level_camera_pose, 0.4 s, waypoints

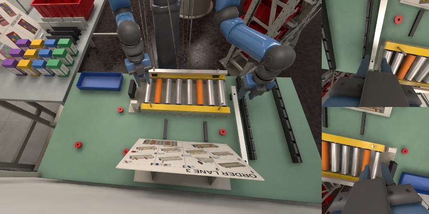R -112 543 391, 6 98 -20, -96 0 -29, 33. L 336 580 325, 1 100 0, -100 1 8, 36. Base. Camera 730, -6 90 43, 100 6 0
R472636348506598480404500471033 L584645331501600500400501508036 B500500500

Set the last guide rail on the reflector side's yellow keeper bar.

R473636347506598480404500471033 L585646331500600500400500508036 B501501501
